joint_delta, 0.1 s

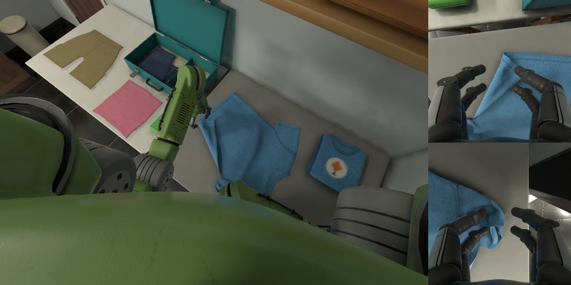R joints -74 -49 31 120 134 128 61, 122 -44 824, -1 -1 -100, -85 53 0, 39, tips 19 -28 147, 18 27 147, -18 27 147, -18 -28 147. L joints -7 -34 81 55 135 127 -71, 436 154 877, 0 0 -100, 85 -53 0, 46, tips 18 31 147, 18 -31 147, -18 -31 147, -18 31 147. Torso joints 744. Base. Camera 85 11 1564, 34 7 -94, 20 -98 0

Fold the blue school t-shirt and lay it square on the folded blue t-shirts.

R497512478491520468523501t500500500i500500500m500500500r500499500 L500500500500500500500501t500500500i500500500m500500500r500500500 B500500500
